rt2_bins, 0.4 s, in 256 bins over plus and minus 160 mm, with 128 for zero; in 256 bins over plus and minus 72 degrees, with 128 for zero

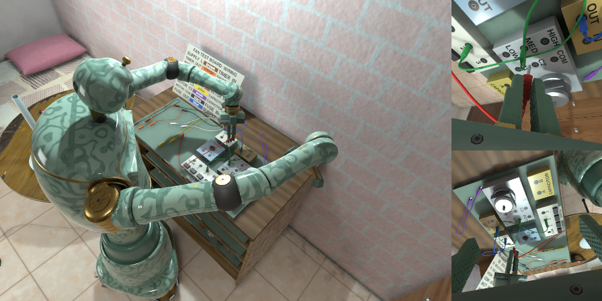R 594 -182 1178, -18 34 -92, -89 -46 0, 110. L 531 165 979, -8 -45 -89, 99 -14 -1, 10. Base. Camera 207 -653 1948, 22 60 -77, 96 -26 7

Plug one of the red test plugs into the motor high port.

0 128 128 128 128 128 128 0 141 111 84 104 131 144 255 128 128 128
